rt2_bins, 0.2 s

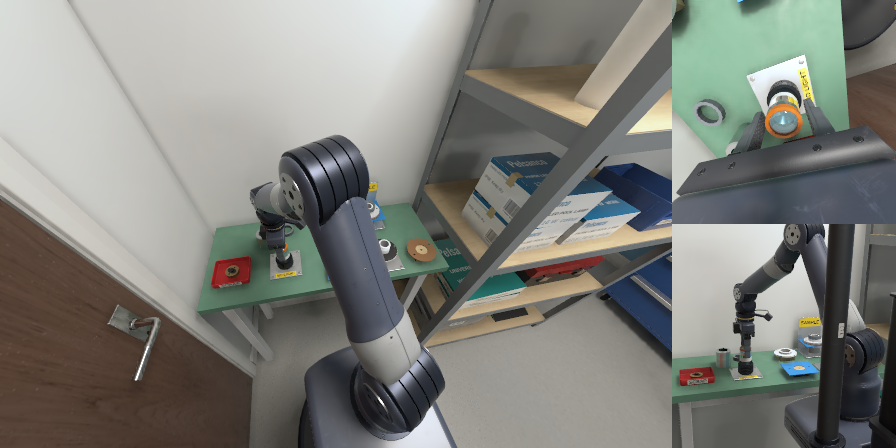R 505 180 90, 0 0 -100, -99 12 0, 56. Base. Camera 18 132 692, 66 -19 -72, -28 -96 0

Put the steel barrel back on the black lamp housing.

0 128 128 132 128 128 128 124 128 128 128
